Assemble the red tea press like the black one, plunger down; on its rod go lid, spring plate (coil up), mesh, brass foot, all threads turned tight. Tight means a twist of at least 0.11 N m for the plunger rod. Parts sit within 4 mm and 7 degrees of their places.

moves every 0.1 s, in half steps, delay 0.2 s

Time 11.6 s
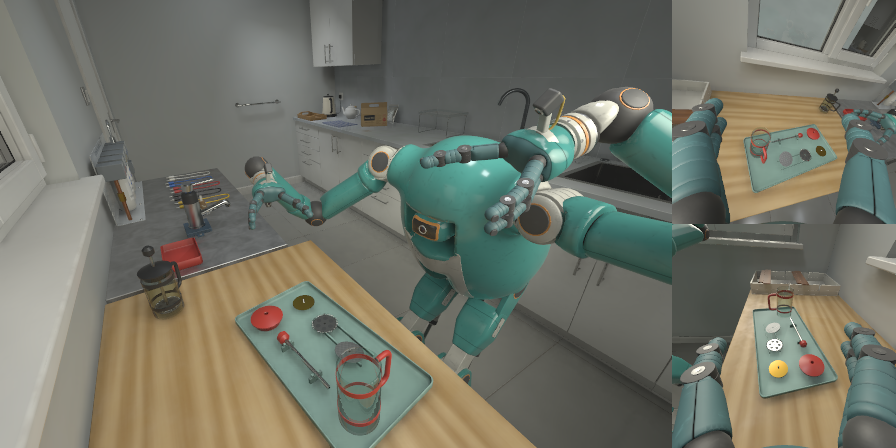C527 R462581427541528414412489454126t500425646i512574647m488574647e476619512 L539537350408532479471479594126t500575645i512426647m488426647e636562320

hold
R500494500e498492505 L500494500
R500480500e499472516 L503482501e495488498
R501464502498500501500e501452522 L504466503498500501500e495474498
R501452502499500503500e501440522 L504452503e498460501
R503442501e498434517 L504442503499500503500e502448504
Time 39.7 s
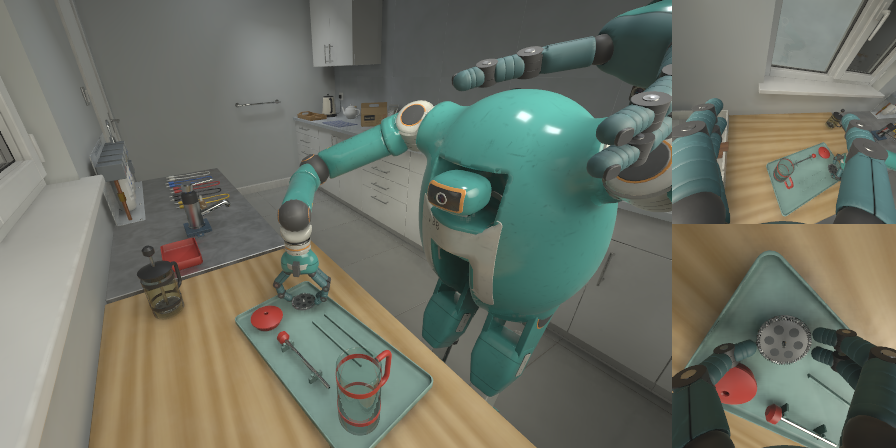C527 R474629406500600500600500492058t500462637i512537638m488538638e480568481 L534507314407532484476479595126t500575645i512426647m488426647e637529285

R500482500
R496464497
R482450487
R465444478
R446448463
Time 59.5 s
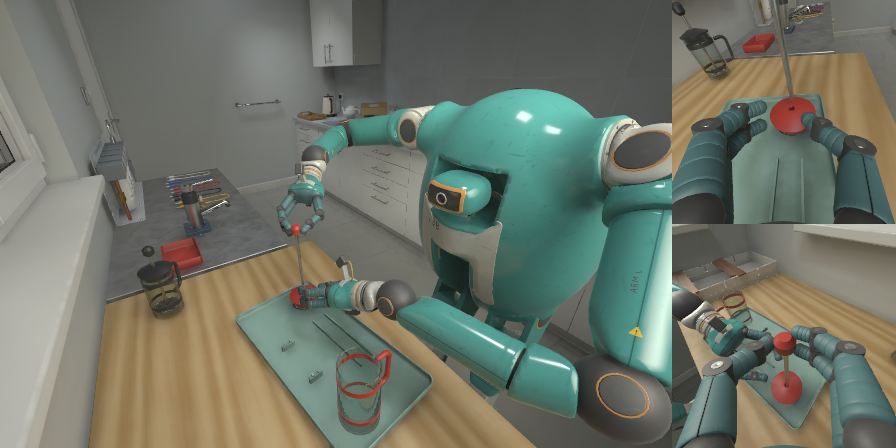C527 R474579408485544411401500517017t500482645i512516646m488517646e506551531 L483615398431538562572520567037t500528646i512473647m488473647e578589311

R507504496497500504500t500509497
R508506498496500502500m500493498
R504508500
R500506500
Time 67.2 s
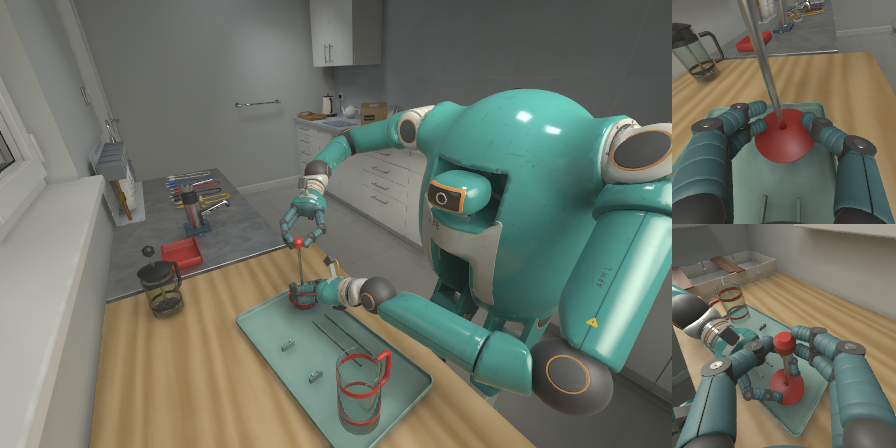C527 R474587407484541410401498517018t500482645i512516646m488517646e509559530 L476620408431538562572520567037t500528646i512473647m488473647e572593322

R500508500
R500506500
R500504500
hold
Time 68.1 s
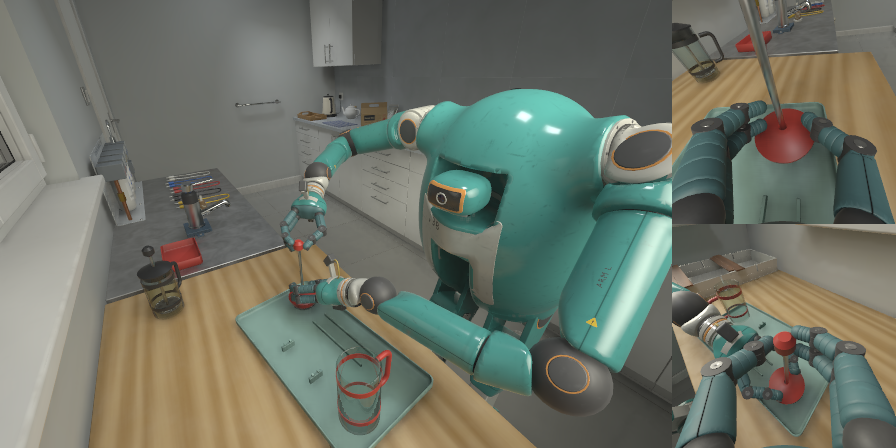C527 R474589407484541410401498517018t500482645i512516646m488517646e509560530 L476620408431537562572520567037t500528646i512473647m488473647e572593321

L501516497
L503520496
Rt500505499i500496499m500496499 L502526495t500501500
Rt500502500i500499500m500499500
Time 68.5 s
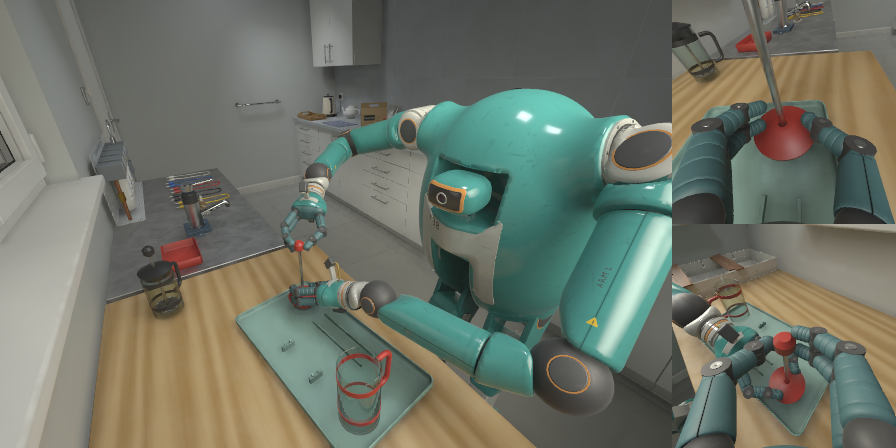C527 R475589407484541410401498517018t500482645i512516646m488517646e509560530 L476621408431536563572520567037t500527645i512473647m488472647e572593322

Rt500499500i500501500m500501500
Rt500498500i500502500m500502500 Lm500502500
Rt500496500i500503500m500503500 Lt500502501
Rt500495500i500504500m500504500 Lt500503501m500503500
Rt500494500i500508500m500507500
Rt500495500
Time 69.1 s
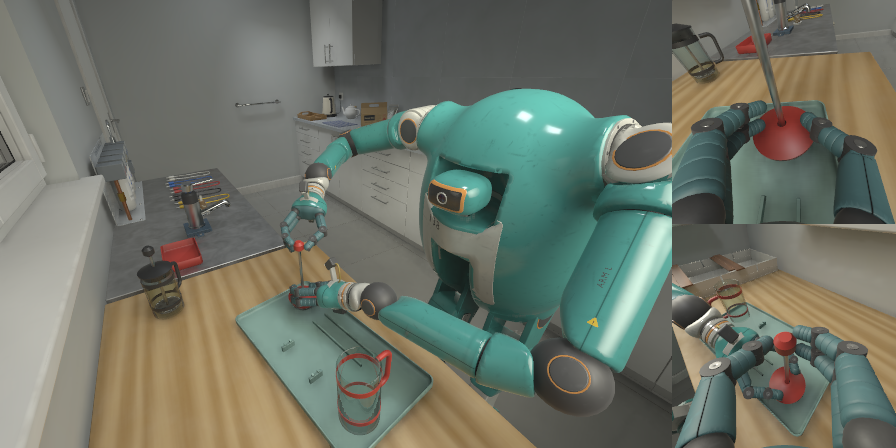C527 R475589407484541410401498517024t500478646i512519646m488520647e509560530 L476621408431535563572520567037t500527645i512473647m488471647e572593322

Lm500504499
Ri500502501 Lt500503501
R498498501502500499500
R498494505506500499500 Lt500504501m500505499
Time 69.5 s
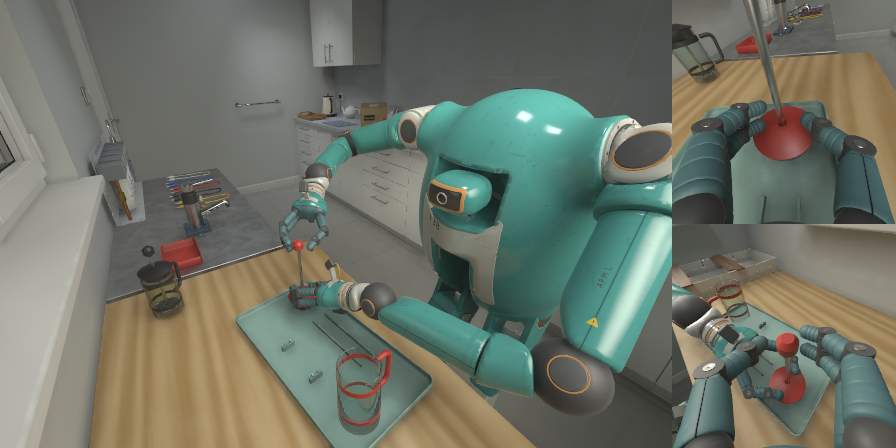C527 R475589407484541410401498517036t500473646i512526646m488526647e509560530 L476621408431535563572520567038t500527645i512473647m488472647e572593322

R500490509512500498500
R502488508526498498500
R500484504538496498500
R496480500549490503500e441456461
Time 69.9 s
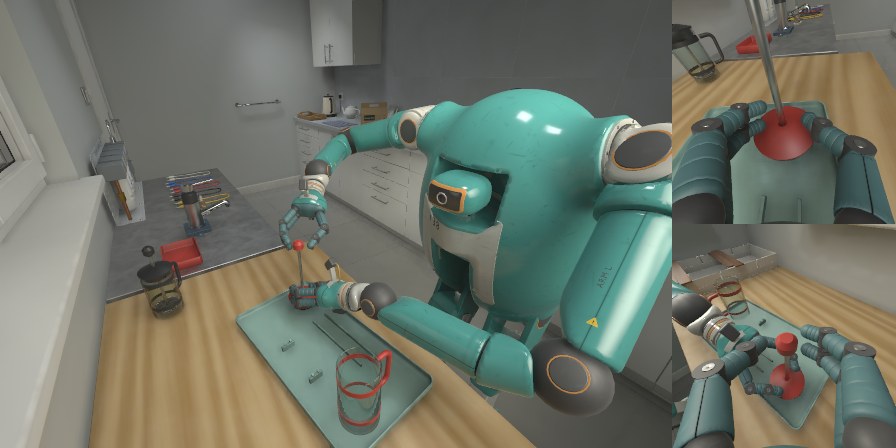C527 R475588409485547413401498517037t500473646i512526647m488527647e507555530 L476621408431535563572520567038t500528646i512473647m488472646e572593321

R495478496557484509500e429470443
R496478493558472515500e424478425 Lm500505500
R495480491556460520500e425484413 Lm500506500
R496484488552450522500 Lt500503500
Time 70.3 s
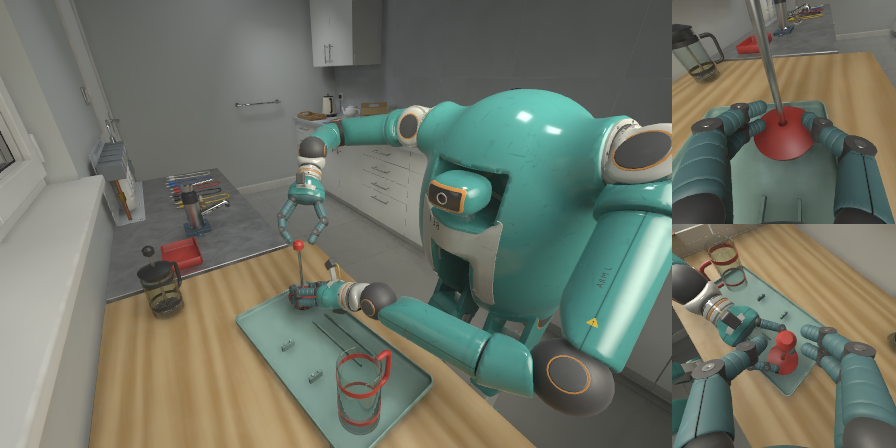C527 R475585409489575435401490506037t500473646i512526647m488527647e493547519 L476621408431535563571520567038t500528646i512473647m488472646e572593321

R496488488548444522500
R497488490543440521500
R498494492536436517500 Lm500505499
R496496493533432514500
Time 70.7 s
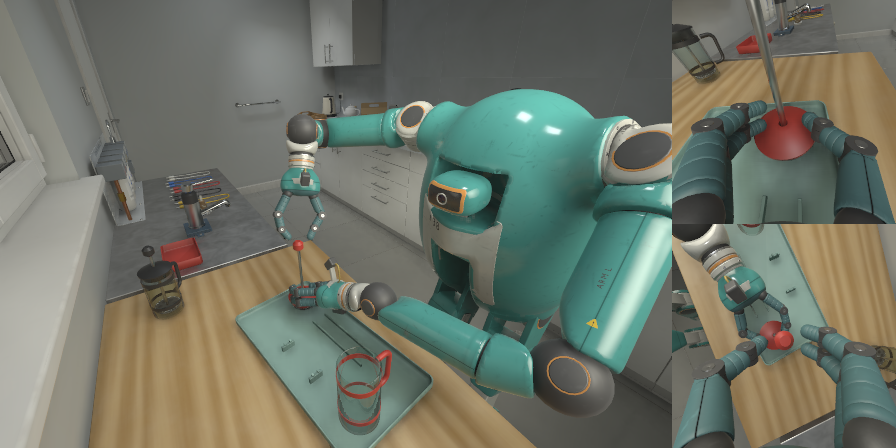C527 R475582408494593463410479463037t500473646i512526647m488527647e480545500 L476621408431535563571520567039t500529645i512473647m488473647e572593322

R496498493531432511500 Lt500502501
R496500493529432507500
R497500495524434503500 Lt500501501
R498500496519442501500e490484464
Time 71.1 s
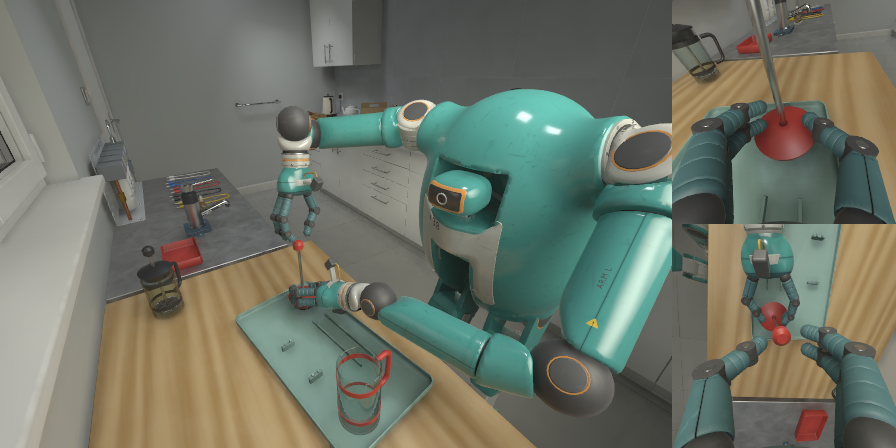C527 R474581407497599484441486420037t500473646i512526647m488527647e475543487 L476621408431535563571520567039t500529645i512473647m488473647e572593322

R499502498514452501500e493474474
R499502498512464501500e496474484
R499504498506476499500 Lm500505498
R497502499504488498500e498488496
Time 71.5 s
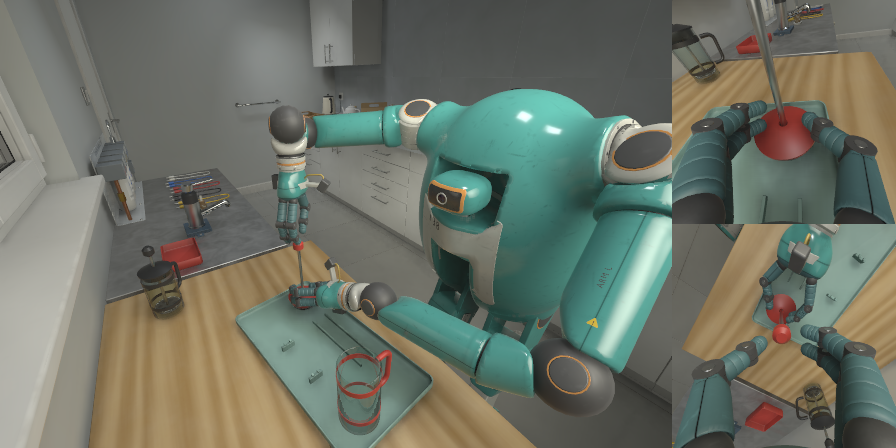C527 R474581406500600498478498403037t500473646i512526647m488527647e473539481 L476621408431535563571520567038t500529646i512473647m488473647e572593321

Lt500501500
Lm500506499
hold
hold
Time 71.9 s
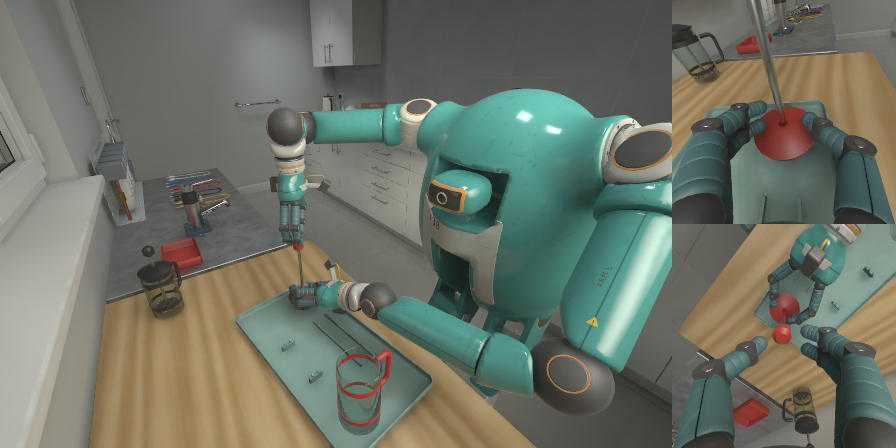C527 R474582406501600500486500401037t500473646i512526647m488527647e473537480 L476621408431535563572520567038t500528646i512473647m488472646e572593321

hold
hold
Lm500507499
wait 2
R497502499
hold
Lt500500501
hold
Rt500503500i500497500m500497500
R498512501t500503499i500498499m500498499 Lt500501500m500507499
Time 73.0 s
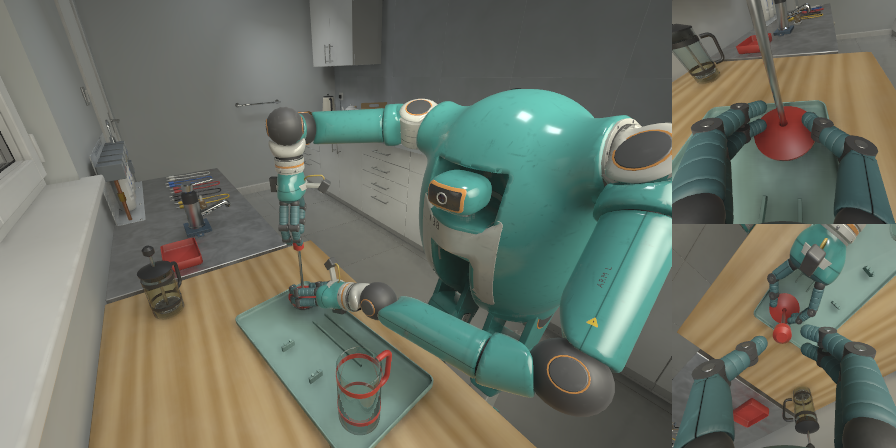C527 R474582406501600500485500401037t500473646i512526647m488527647e473537480 L476621408431535563571520567038t500529646i512473647m488473646e572593321

R497526504t500509497i500493498m500493498 Lt500500499
R498534505t500501500i500499500m500499500
R498532505t500506498i500495499m500495499
R499522503t500502501i500497501m500497501 Lm500508499
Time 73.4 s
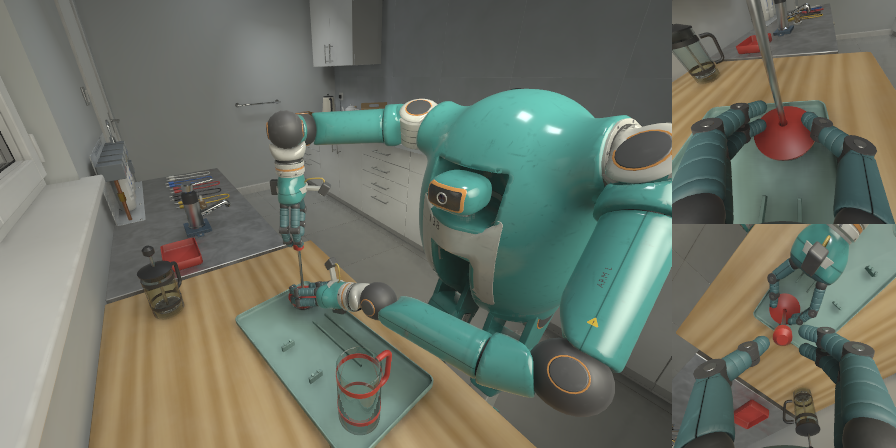C527 R474585407501600500485500401027t500478644i512522646m488522645e473539481 L476621408431535563571520567038t500528645i512473647m488473647e572593322

hold
Rt500501502i500497501m500497501
Rt500503501i500495500m500496500
Rt500504500m500495500 Lt500499501
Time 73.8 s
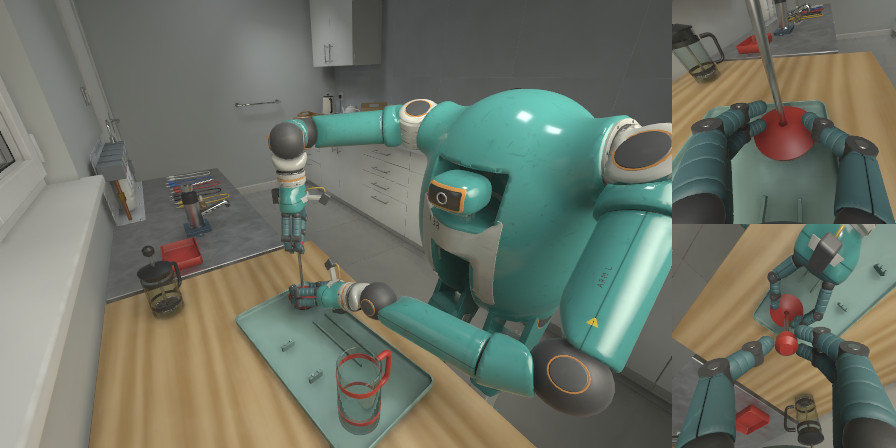C527 R474589407501600500485500401020t500481645i512518647m488519647e473540482 L476621408431535563571520567038t500529645i512473647m488473647e572593322

Rt500505498i500496499m500496499
Rt500510495i500493497m500492497
R498502501500502500500t500514494i500490496m500489496
R498500501500538500500
R500500500501582502500t500515494i500489496m500488495
R499500498501606502500
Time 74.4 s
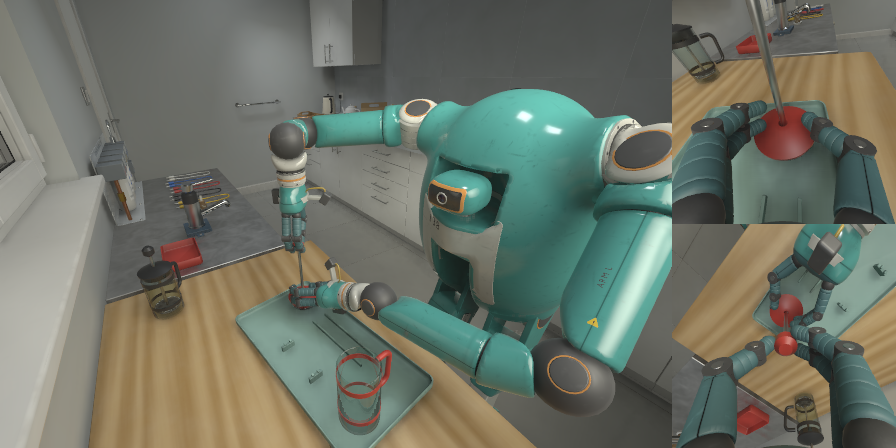C527 R474589407500600500482500402016t500483645i512515646m488517646e473541482 L476621408431535563571520567038t500528646i512473647m488473647e572593321

R499500498500612500500t500516494i500489496m500487495
R499500498499614498500
R500500500500612500500 Lt500499499
R499500498500612500500 Lm500509498
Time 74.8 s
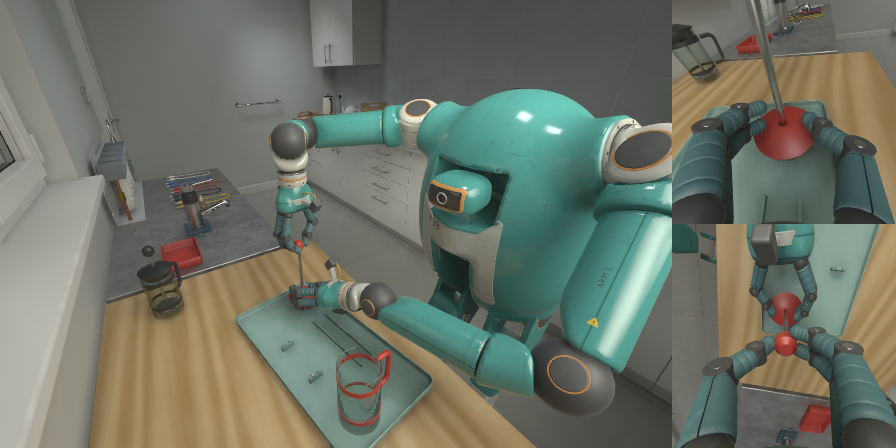C527 R474589407500600500419500442015t500484645i512515646m488517646e473541482 L476621408431535563572520567038t500528646i512473647m488473647e572593321

R499500498500614500500t500514494
R497500499500614500500 L503526496497500495500t500499500
R498502501502614499500t500512495i500490497m500488496
R498502501502614499500
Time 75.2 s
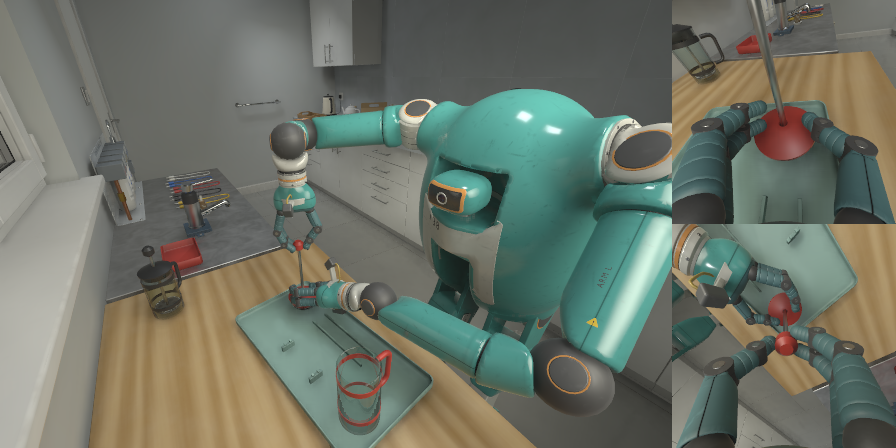C527 R474589407500600500402500521015t500484645i512515646m488517646e473542481 L476621408431535563571520567038t500529645i512473647m488473647e572593321

R498500501500614500500
R497502499500614500500i500491496
R497502499500612500500m500489496
R497502499502612499500t500511496i500491497
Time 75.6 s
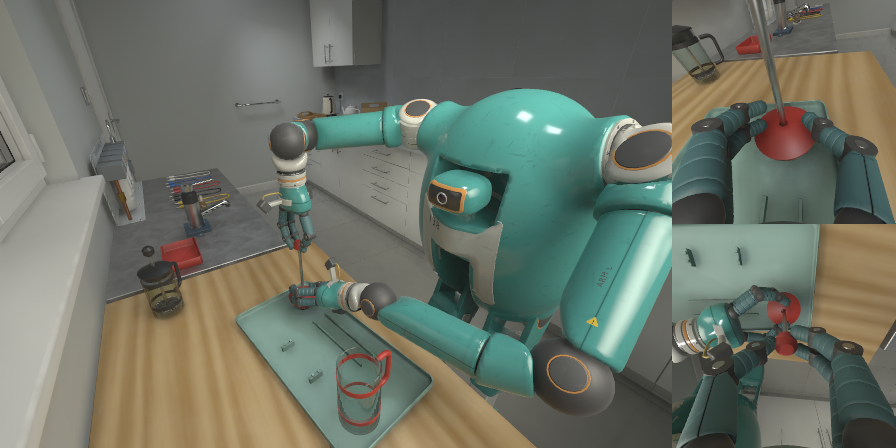C527 R474589407500600500450500587015t500484645i512515646m488517647e473543481 L476621408431535563572521566038t500529645i512473647m488473647e572593321

R498502501502614499500
R498502501500614500500 Lt500498500
R498502501500614500500
R498502501502614499500
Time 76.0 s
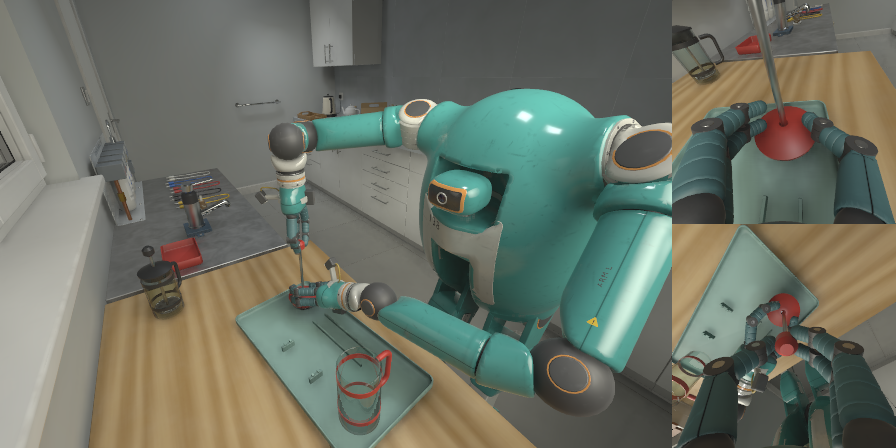C527 R474589407500600500530500595015t500484645i512515646m488517647e473543481 L476621408431535563572521567038t500529645i512473647m488473647e572593321

R498502501502614499500
R498502501500614500500e500496500
R498502501500612500500t500510496i500492497 Lm500509498
R498502501500612500500
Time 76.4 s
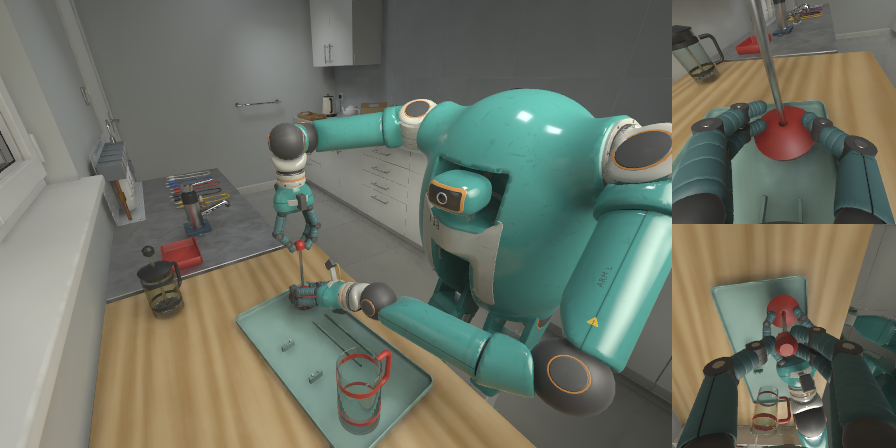C527 R474589407500600500591500542015t500484645i512515646m488517647e473544481 L476621408431535563572521567038t500528645i512473647m488473647e572593321

R498502501500614500500
R500502500500614500500t500511496
R500502500499612498500
R498502501499614498500
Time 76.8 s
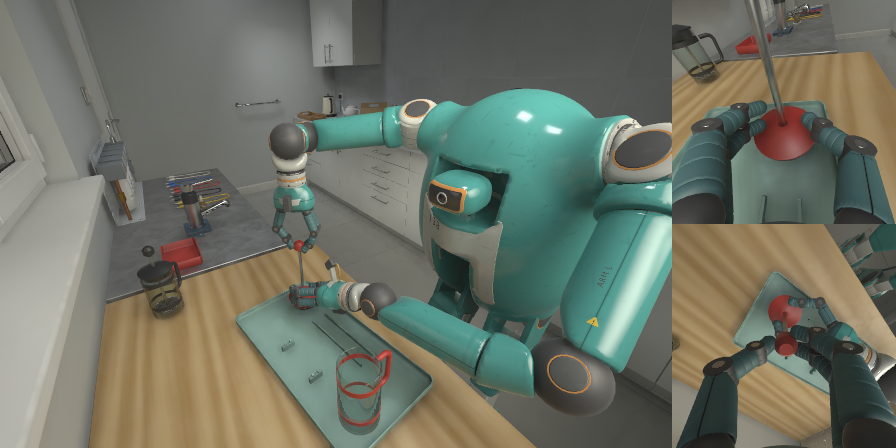C527 R474589407499600500592500461015t500484645i512515646m488517646e473544481 L476621408431535564572520567038t500528645i512473647m488472647e572593321

R498502501502612499500
R498502501502576499500
R499502498500532500500 Lt500499500
Lm500510497
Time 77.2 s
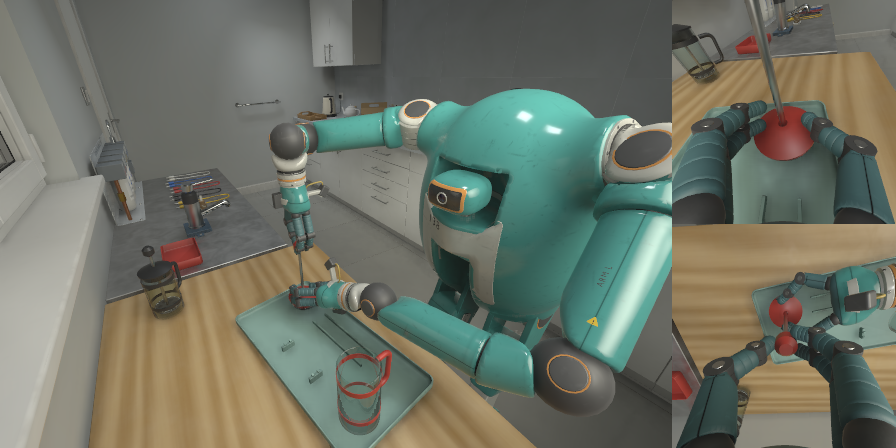C527 R474589407500600500537500407015t500484645i512515646m488517646e473545481 L476621408431535564572520567038t500528645i512473647m488472647e572593321

hold
Rt500510496i500493497m500491497
Rt500504499i500497499m500496499
Rt500499500i500501500m500501500 Lm500511498
Rt500498500i500502500m500502500 L502524495
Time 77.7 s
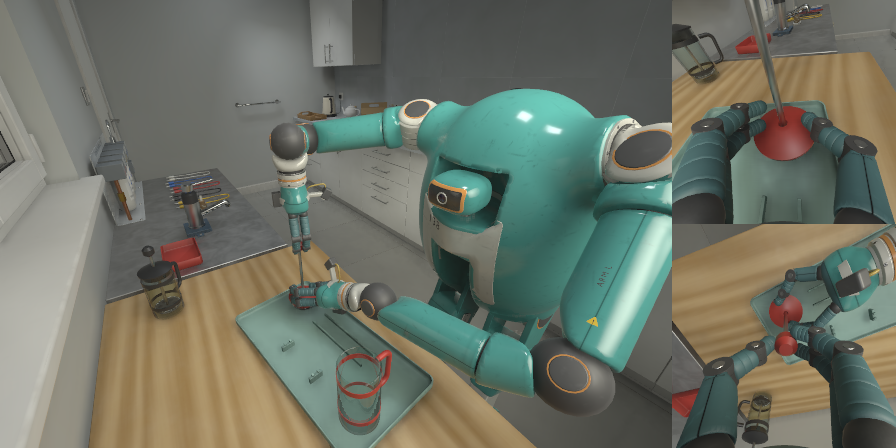C527 R474589407500600500530500405017t500482645i512515646m488518647e474545481 L476621408431535564572520567038t500528645i512473647m488472646e572592321

Rt500497500i500503500m500503500
Rt500496500i500504500m500504500
R498500501i500504500
Ri500504500m500501500 Lt500499500
R497500499500498500500t500499500
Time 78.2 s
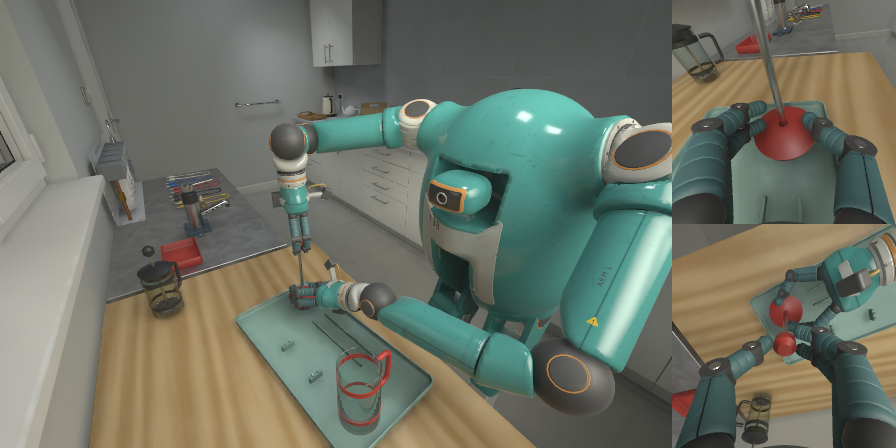C527 R474589407500600500530500405025t500478645i512519646m488522647e474545481 L476621408431535564572520567038t500528646i512473647m488473647e572592321

R497502499500464500500t500499500
R497502499500418500500m500501500
R497500499500394500500 Lm500511498
R497500499500388500500
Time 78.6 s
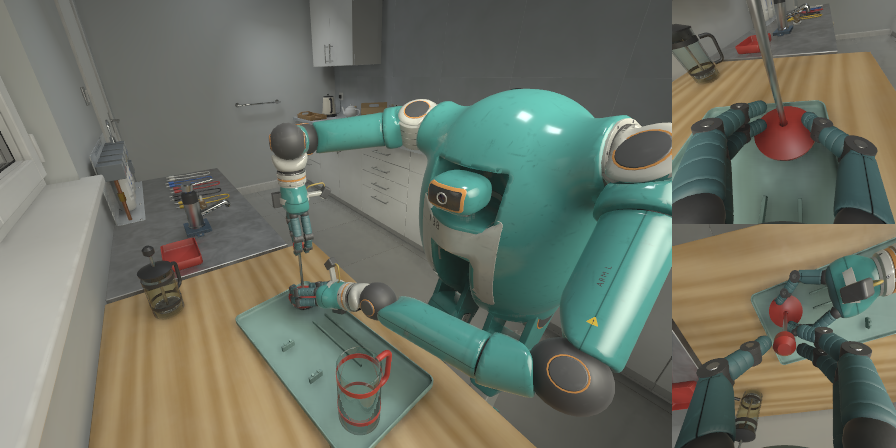C527 R474589407500600500556500417027t500477646i512522646m488522647e473545481 L476621408431535564572520567038t500528646i512473647m488473647e572592321

R497502499500386500500
R499502498500386500500
R499502498500386500500
R499500498500388500500 Lm500511497
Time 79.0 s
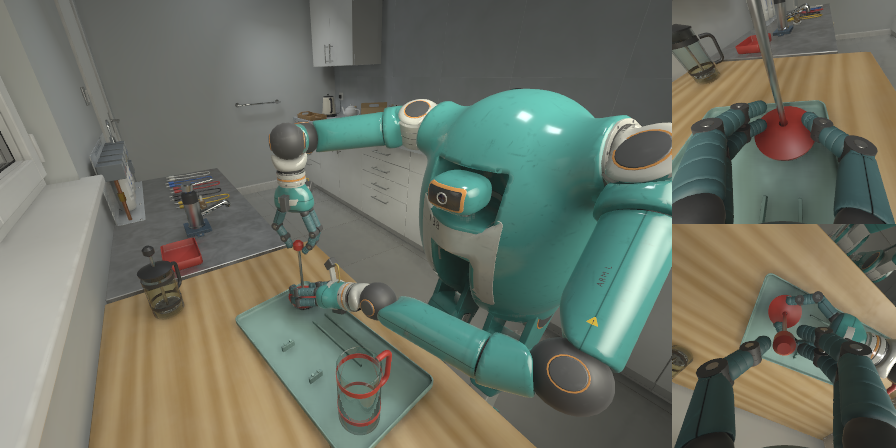C527 R474589407500600500599500486028t500477646i512522646m488523647e473544481 L476621408431535563572520567038t500528646i512473647m488473647e572592321

R499500498502386499500
R499502498500386500500
R499502498500388500500
R498502501500388500500
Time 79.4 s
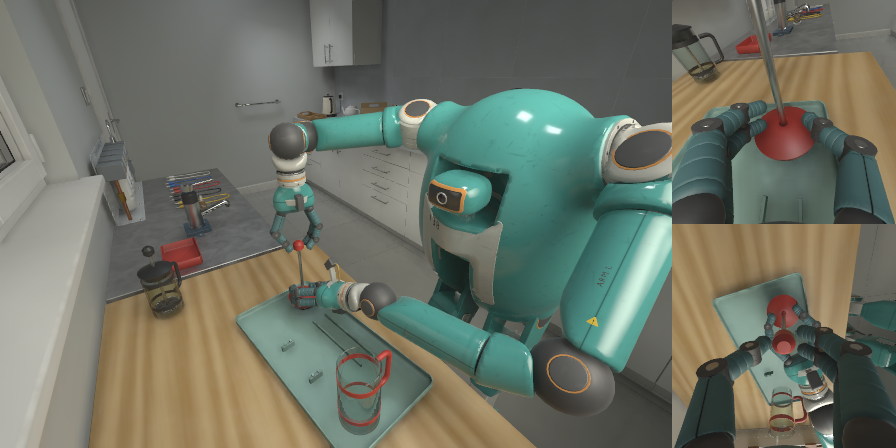C527 R474589407500600500577500564028t500477646i512522646m488523647e473543481 L476621408431535563572520567038t500529646i512473647m488473647e572592321

R500500500500386500500
R500500500500386500500 Lt500498500
R499500498500386500500
R499502498500386500500
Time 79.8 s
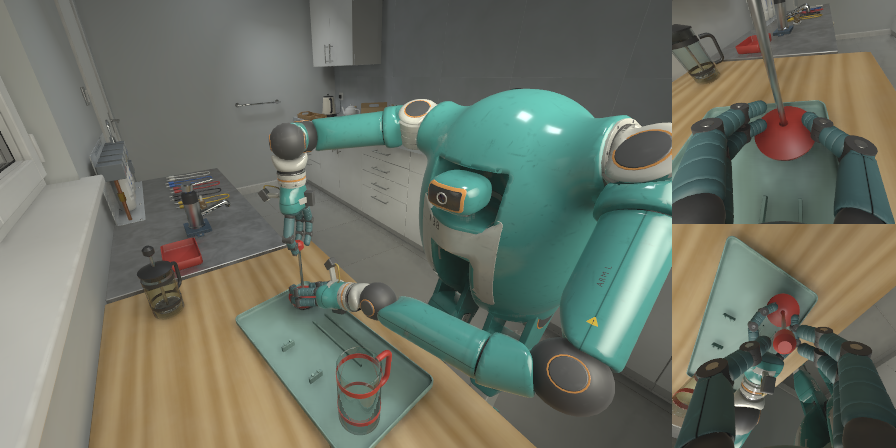C527 R474589407500600500506500600028t500477646i512522646m488523647e473543481 L476621408431535563572520567038t500529646i512473647m488473647e572592321

R500502500500386500500
R498502501500388500500
R498500501499388498500 Lt500498499
R498500501499386498500
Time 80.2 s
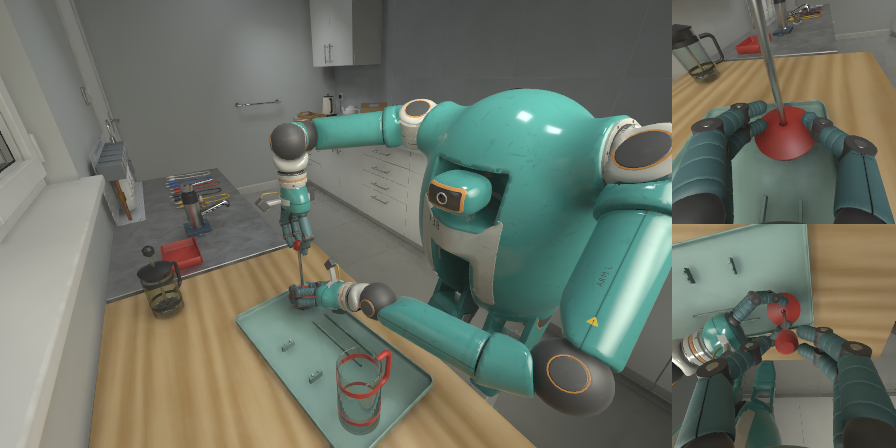C527 R474589407499600500430500571028t500477646i512522646m488523647e473542481 L476621408431535563572520567038t500529646i512473647m488473647e572592321

R499502503500386500500
R499502503500386500500 Lt500497500
R498502501500388500500 Lm500510497
R498500501500386500500
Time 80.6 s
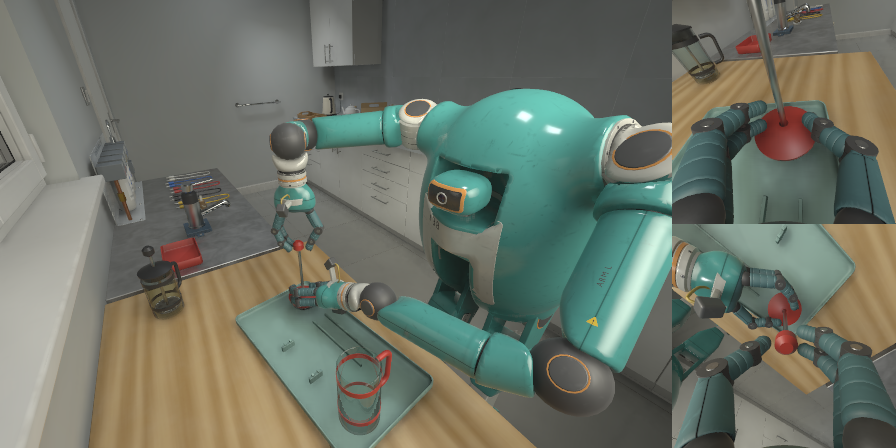C527 R475589407500600500400500496028t500477646i512522646m488523647e473542482 L476621408431535563572520567038t500529645i512473647m488473647e572593321

R498502501500388500500
R498502501500386500500t500503500i500498500m500497500
R497502499500386500500t500505500i500496500m500495500
R497500499500390500500t500505500i500496500m500495500
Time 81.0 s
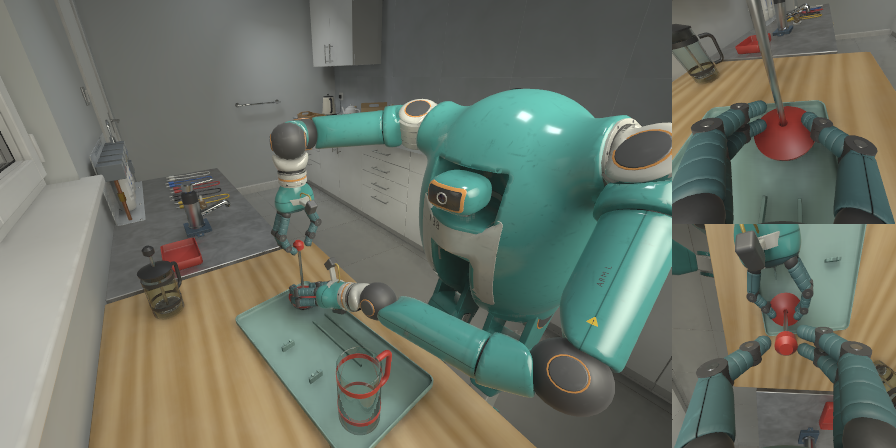C527 R474589407500600500436500423027t500477645i512522646m488522647e473541482 L476621408431535564572520567038t500528646i512473647m488473646e572592321

R497500499500424500500t500505500i500496500m500495500
R498502501500470500500t500501500i500496500m500495500 Lm500511498
R498502501500530500500t500505498i500497499m500496498
R500502500500582500500t500510496i500494498m500493497
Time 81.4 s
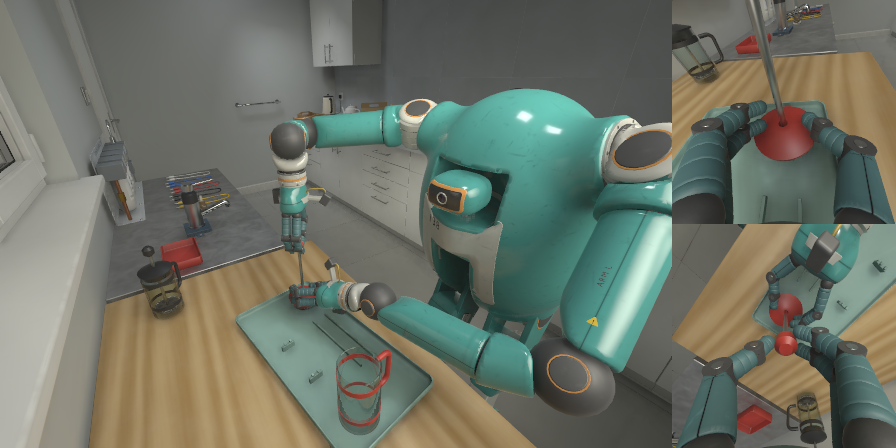C527 R474589407500600500485500401019t500482646i512517646m488518647e473541482 L476621408431535564572520567038t500528646i512473647m488473646e572592321

R499502498500608500500t500514494i500493497m500490496
R499500498500614500500i500493497
R497500499499614498500t500514495i500491497m500488496
R499500498499614498500t500515493i500490496m500487495
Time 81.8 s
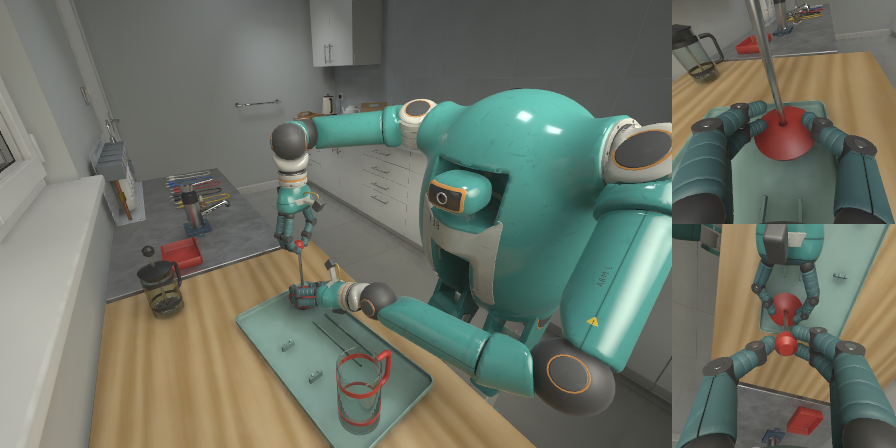C527 R474589407499600500425500434016t500484645i512516646m488517646e473542482 L476621408431535564572520567038t500528646i512473647m488473646e572593321

R499500498502614499500t500516493i500489496m500486495e499494498
R499500498502612499500i500488496m500485495
R497500499500614500500
R498500501500614500500t500512495i500491497m500488496 Lt500497499
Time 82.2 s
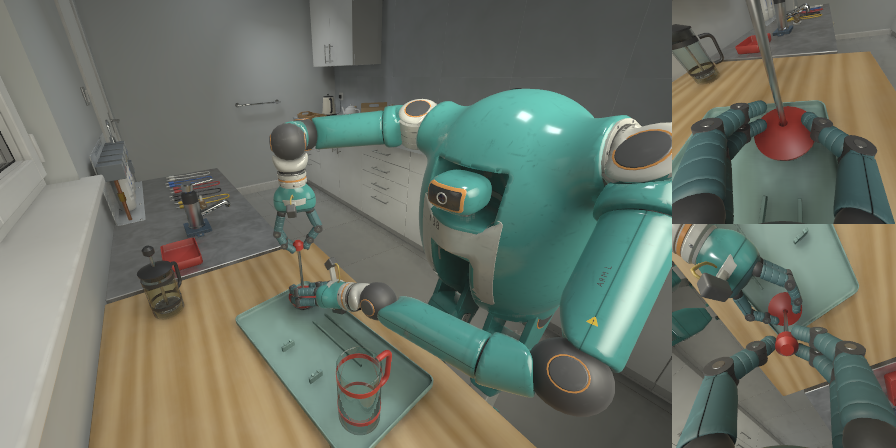C527 R474589407500600500401500510015t500484645i512516646m488517646e473541481 L476621408431535564572520567038t500528646i512473647m488473646e572592321

R500500500500614500500
R499500498500614500500t500511496i500492497
R497500499500614500500t500510496i500493497m500490496 Lm500510498
R498500501502614499500i500493498
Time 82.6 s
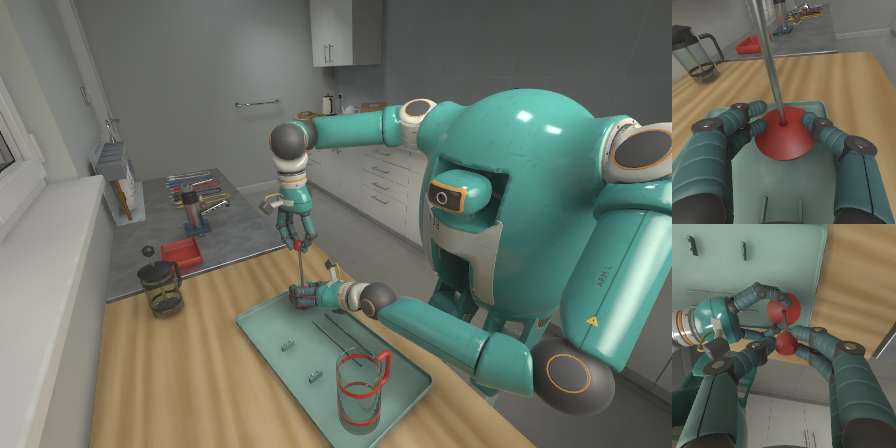C527 R474589407500600500441500581015t500484645i512516646m488517647e473542481 L476621408431535563572521566038t500528645i512473647m488473646e572592321

R498500501502614499500
R497500499500612500500t500511496
R497500499500612500500t500513495i500491497m500489496
R498500501500612500500t500514494i500490496m500488495
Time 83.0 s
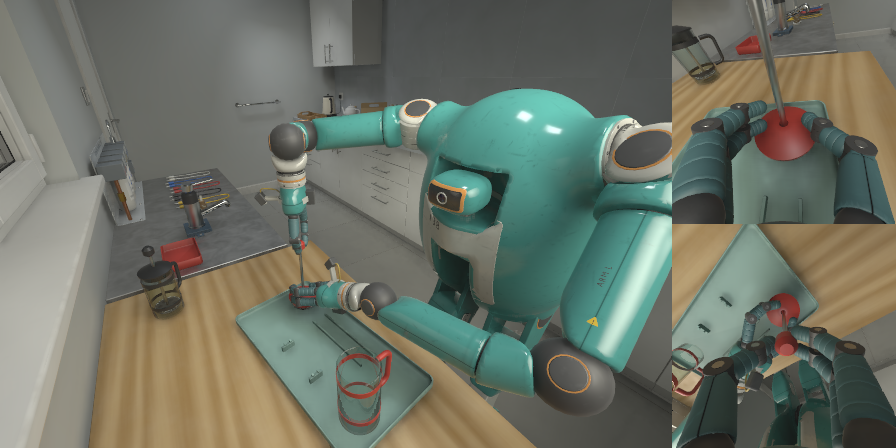C527 R474589407500600500520500598016t500484645i512516646m488517646e473543481 L476621408431535563572521566038t500528645i512473647m488473646e572593321

R498500501500614500500t500512495i500492497m500489496
R498500501502614499500t500514495i500491497m500488496
R498500501502614499500t500515494
R498500501500614500500 Lm500509499
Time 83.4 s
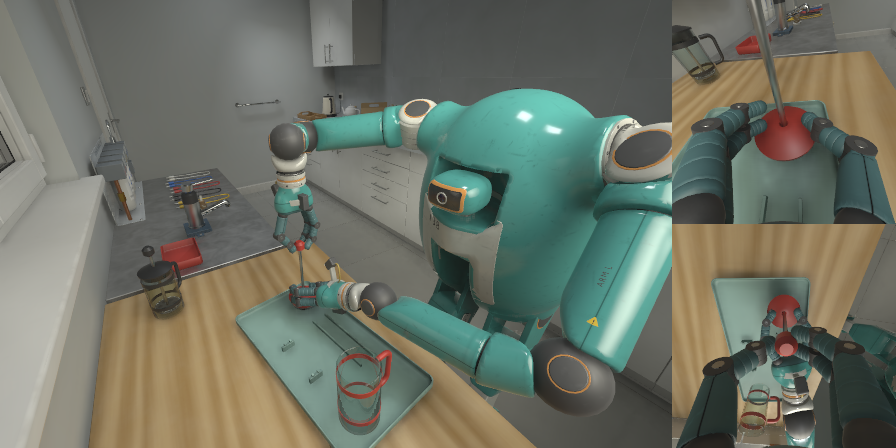C527 R474589407500600500586500551015t500484645i512516646m488517646e473544481 L476621408431535563572521566038t500528645i512473647m488473646e572593321

R499500503500614500500t500514494
R499500503500614500500t500513495
R500500500500612500500 Lt500498500m500509498
R500500500500612500500
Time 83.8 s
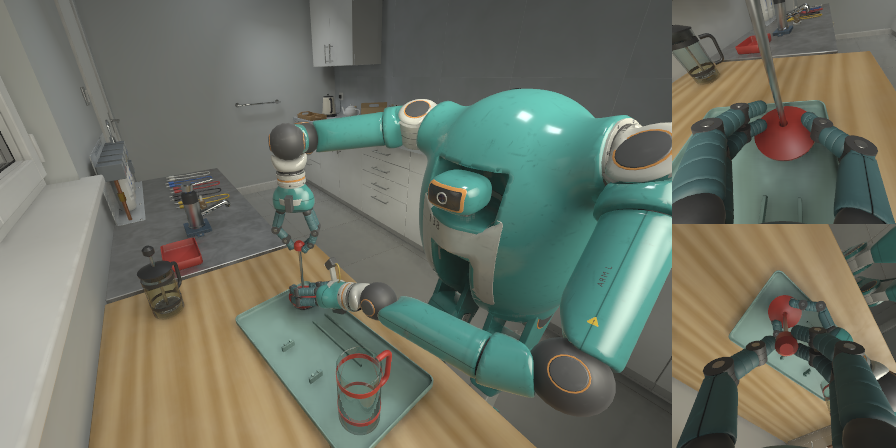C527 R474589407500600500595500470015t500484645i512516646m488517646e474544481 L476621408431535563572521567037t500528645i512473647m488473647e572593321

R500500500500612500500t500513495i500492497
R498500501500612500500m500489496
R498500501499576498500t500512495
R498500501499532498500
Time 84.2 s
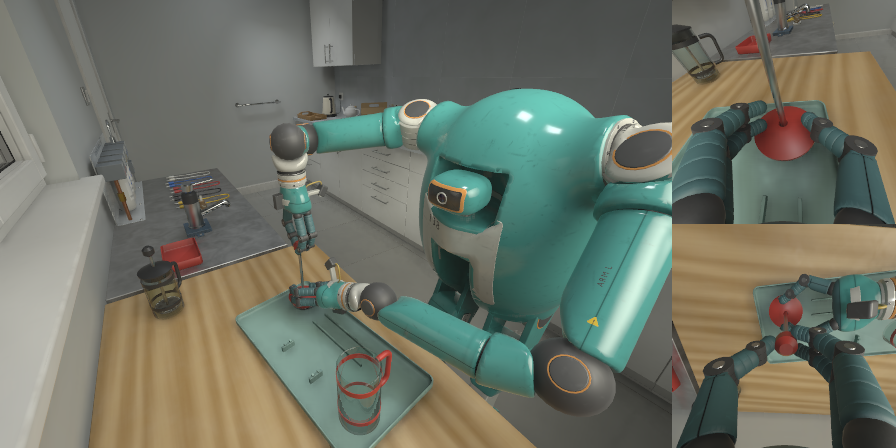C527 R474589407499600500543500410015t500484645i512516646m488517646e474545481 L476621408431535564572520567037t500528645i512473647m488473647e572592321

Rt500509497i500495498m500491497
Rt500508497m500492497
Rt500507498i500496499m500493498
Rt500503499i500498499m500497499
Rt500500499i500501500m500501500
R499500498t500498500i500502500m500502500
Rt500497500i500503500m500503500 Lm500508498
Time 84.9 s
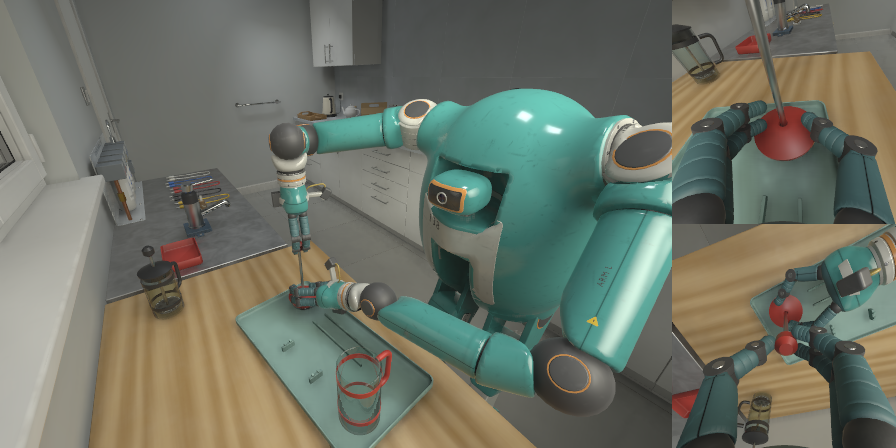C527 R474589407500600500530500405018t500482645i512517646m488518647e474546481 L476621408431535564572520567037t500528645i512473647m488473647e572592321

Rt500496500i500504500m500504500
hold
Rm500502500 Lt500499501m500508498
R498500501500496500500t500499500 Lm500508497
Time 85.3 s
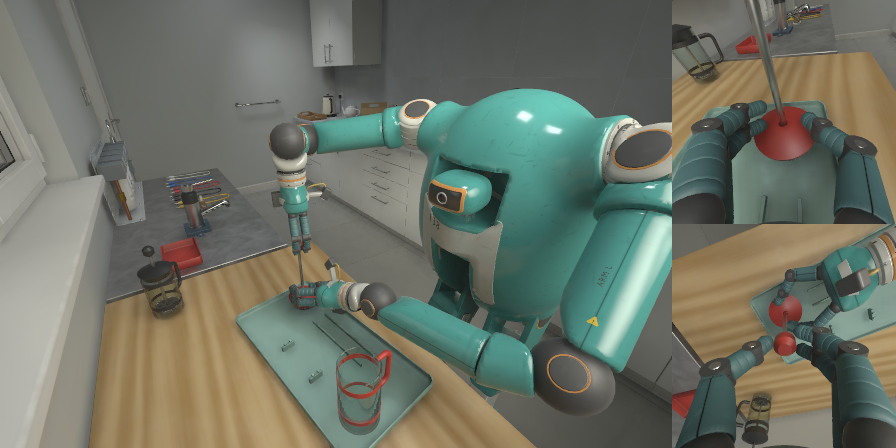C527 R474589407500600500530500405025t500478645i512520646m488522647e474546481 L476621408431535564572520567037t500528645i512473647m488473647e572592321

R497500499500462500500t500499500i500501500
R497500499500420500500
R497502499500394500500 Lm500509498
R497502499500388500500
